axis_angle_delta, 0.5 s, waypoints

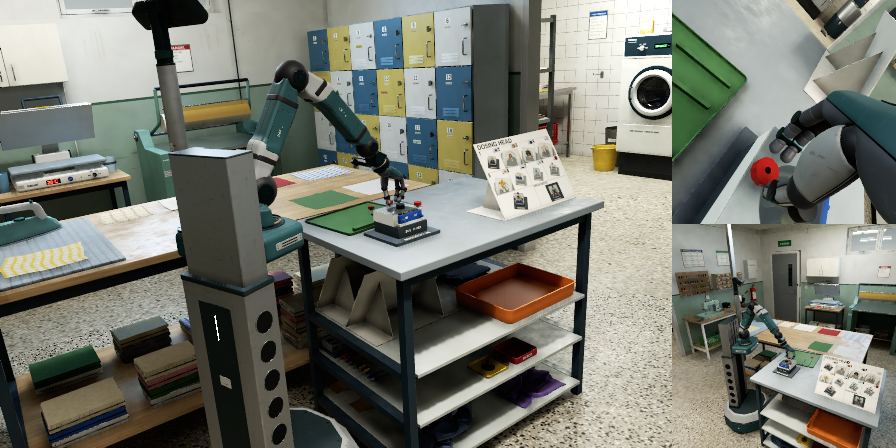R 568 -143 117, -1 0 -100, 96 -29 -1, 27, tips 9 23 124, 24 65 125, 6 65 125. Base. Camera -1037 -1170 624, 74 60 -29, 61 -79 -8

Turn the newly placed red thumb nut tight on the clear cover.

position: -1.0 3.2 -0.1; rotation: 0.01 -0.06 1.00 2.7; gripper: 1.9; thumb: 0.8 0.7 -0.1; index: 0.0 0.1 0.0; middle: 0.0 0.0 -0.1
base: 0.0 0.0 0.0
